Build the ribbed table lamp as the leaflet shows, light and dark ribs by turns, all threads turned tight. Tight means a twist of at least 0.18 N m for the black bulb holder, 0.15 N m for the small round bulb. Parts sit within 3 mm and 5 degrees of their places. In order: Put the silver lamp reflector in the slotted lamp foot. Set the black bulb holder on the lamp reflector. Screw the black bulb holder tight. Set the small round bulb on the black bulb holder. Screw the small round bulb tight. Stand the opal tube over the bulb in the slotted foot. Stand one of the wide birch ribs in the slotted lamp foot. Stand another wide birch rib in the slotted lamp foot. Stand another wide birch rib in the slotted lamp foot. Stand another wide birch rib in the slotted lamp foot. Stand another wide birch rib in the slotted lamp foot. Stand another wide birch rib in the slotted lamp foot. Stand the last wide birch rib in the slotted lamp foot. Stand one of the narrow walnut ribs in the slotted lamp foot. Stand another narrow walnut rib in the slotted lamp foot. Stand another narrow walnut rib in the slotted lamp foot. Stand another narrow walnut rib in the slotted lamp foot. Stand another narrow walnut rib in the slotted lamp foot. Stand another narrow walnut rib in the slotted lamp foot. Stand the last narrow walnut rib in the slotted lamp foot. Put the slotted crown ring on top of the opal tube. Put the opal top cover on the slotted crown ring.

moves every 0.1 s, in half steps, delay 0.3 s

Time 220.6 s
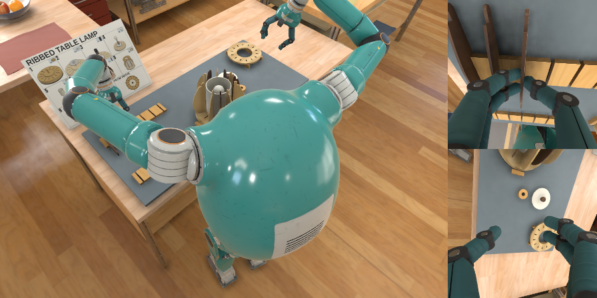C554 R555664497469594513419467550059t500461646i512538647m488537647e631644461 L404717444520594472574504567000t500508645i512492647m488492646e407641389

L567468560548568450500e519516525
L578478559551570452500
L587480556555570455500
L591474549558568458500
L590470540562566459500
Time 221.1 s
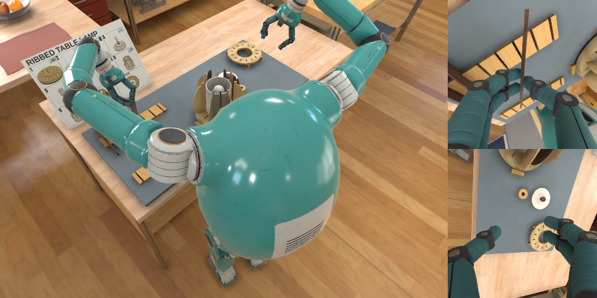C554 R555664497470594512419467550059t500461646i512538647m488537647e631645461 L419704458547587488588454510000t500508645i512492647m488492646e412644395

L587466530566562458500
L582470518569558457500
L577476508570554458500e509534499
L575484503573548456500e508542494
L574490499578544454500
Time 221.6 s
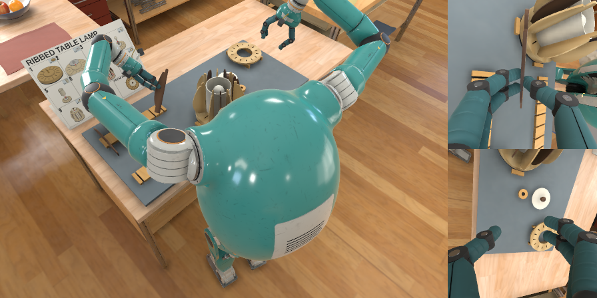C554 R555664497469594513419467550059t500461646i512538647m488537647e631644461 L444695470574567496547444431000t500508645i512492647m488492646e418652400

L578502494565534460500
L585504492545520472500
L579514490526510485500
L557528491
L531528495
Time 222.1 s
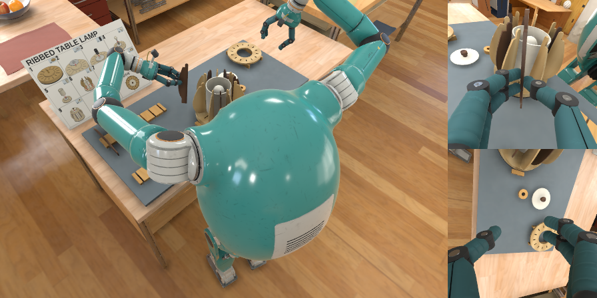C554 R555664497469594512419467550059t500461646i512538647m488537647e631644461 L466692470593537497499494400000t500508645i512492647m488492646e421666397

L511516499
hold
hold
hold
L503506499498500499500
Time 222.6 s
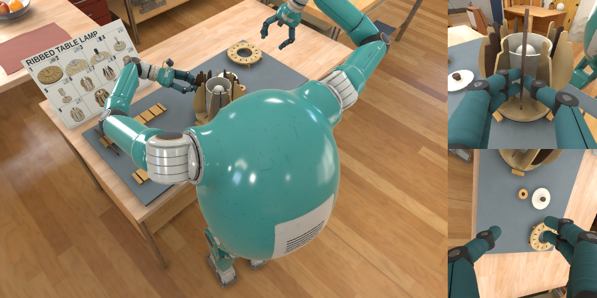C554 R555664497469594513419467550059t500461646i512538647m488537647e631644461 L477697468594534497496502400000t500508645i512492647m488492646e422671396

L503510499
L502512501
L500510500
L500510500
L500510500
hold
